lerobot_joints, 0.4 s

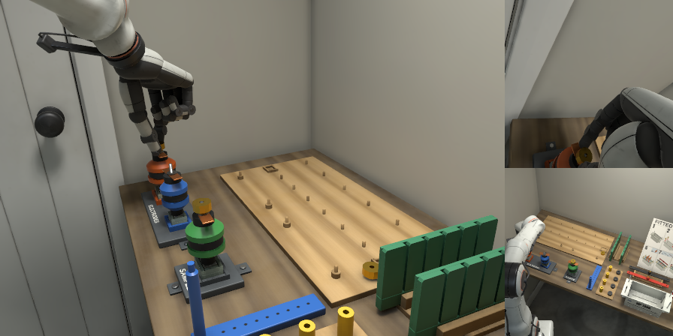R joints 4 -6 124 28 37 -66, 564 59 985, 4 3 -100, 90 43 4, 6, tips 14 47 177, 29 86 178, 9 63 103, -14 59 92, -30 57 83. Torso joints 453. Camera 155 -610 1228, 65 66 -38, 69 -72 -5
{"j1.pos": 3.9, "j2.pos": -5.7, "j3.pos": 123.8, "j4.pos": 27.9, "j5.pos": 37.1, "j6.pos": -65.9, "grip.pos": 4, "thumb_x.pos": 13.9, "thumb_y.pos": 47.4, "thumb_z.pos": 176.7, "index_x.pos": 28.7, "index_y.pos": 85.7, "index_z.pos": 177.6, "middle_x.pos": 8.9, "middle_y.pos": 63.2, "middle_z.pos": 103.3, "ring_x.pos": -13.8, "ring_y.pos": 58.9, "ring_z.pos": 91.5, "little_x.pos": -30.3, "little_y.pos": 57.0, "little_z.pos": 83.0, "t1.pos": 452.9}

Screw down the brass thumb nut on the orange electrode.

{"j1.pos": 3.9, "j2.pos": -5.8, "j3.pos": 123.8, "j4.pos": 27.9, "j5.pos": 37.1, "j6.pos": -65.8, "grip.pos": 0, "thumb_x.pos": 22.3, "thumb_y.pos": 43.8, "thumb_z.pos": 176.0, "index_x.pos": 21.6, "index_y.pos": 89.8, "index_z.pos": 177.7, "middle_x.pos": 8.9, "middle_y.pos": 63.1, "middle_z.pos": 103.3, "ring_x.pos": -13.9, "ring_y.pos": 58.8, "ring_z.pos": 90.8, "little_x.pos": -29.9, "little_y.pos": 57.0, "little_z.pos": 83.1, "t1.pos": 453.0}
